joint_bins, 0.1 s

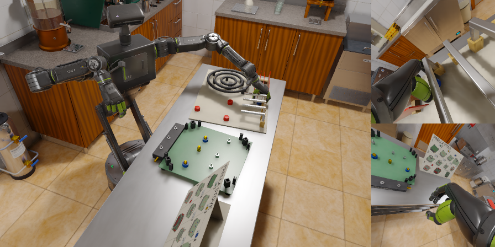R joints 131 67 -99 115 89 -84 48, 440 -287 1166, 0 0 -100, 100 0 0, 28, tips 16 25 124, 24 69 125, 7 69 125, -10 41 66, -22 39 60. L joints 103 62 -121 65 76 -47 49, 578 570 928, -1 1 -100, -81 -59 0, 44, tips 15 -18 125, 24 -76 126, 6 -77 125, -9 -40 66, -21 -39 60. Torso joints 411. Base. Camera 1365 -688 1948, -58 49 -65, 63 78 3

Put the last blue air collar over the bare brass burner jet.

128 128 128 128 128 128 128 74 128 128 128 128 128 128 128 128 128 128 128 128 128 128 128 128 128 128 128 128 128 128 117 128 128 128 128 128 128 128 128 128 128 128 128 128 128 128 128 128 128 128
